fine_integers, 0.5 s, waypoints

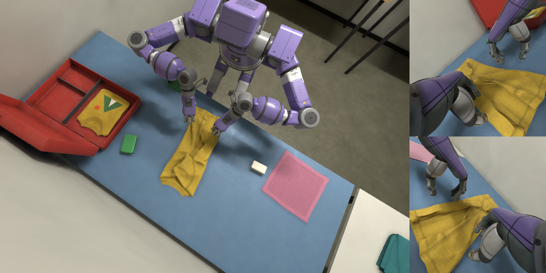R 416 -81 883, -5 1 -100, 90 43 -4, 40, tips 15 19 124, 21 74 125, 4 74 125, -13 75 121. L 415 79 883, -5 -1 -100, -91 42 5, 41, tips 15 -19 124, 21 -74 125, 4 -74 125, -13 -75 122. Base. Camera 843 108 1899, -32 -7 -94, -42 90 8
41579,-8100,88346,-16475,-26205,319,4032,1482,1895,12422,2130,7441,12549,405,7413,12539,-1276,7508,12144,41478,7900,88335,16695,-26040,-380,4051,1506,-1867,12422,2083,-7439,12494,404,-7398,12508,-1252,-7475,12175,0,0,0

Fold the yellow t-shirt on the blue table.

41689,-8113,88286,-16476,-26195,327,3987,1502,1887,12417,2134,7446,12547,409,7366,12538,-1273,7513,12140,41589,7908,88275,16698,-26032,-391,4050,1518,-1875,12424,2087,-7514,12573,407,-7385,12492,-1249,-7480,12172,-3733,-1,2
